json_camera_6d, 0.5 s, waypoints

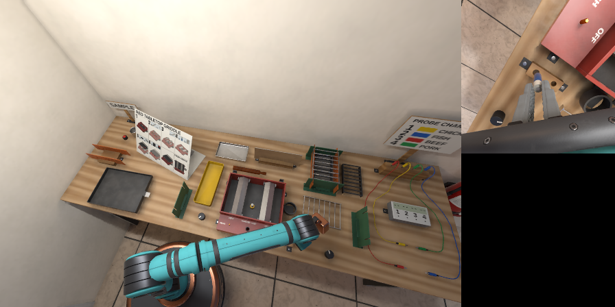R 275 380 917, 7 51 86, -55 -70 46, 13. Base. Camera 1957, -7 -51 -86
{"arm": {"position": [0.275, 0.380, 0.917], "rotation": [-0.832, 0.502, -0.234, -0.550, -0.696, 0.462], "gripper": 0.013}, "base": [0.000, 0.000, 0.000]}

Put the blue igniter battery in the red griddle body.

{"arm": {"position": [0.158, 0.334, 0.901], "rotation": [-0.629, 0.688, -0.361, -0.774, -0.513, 0.371], "gripper": 0.000}, "base": [0.000, 0.000, 0.000]}
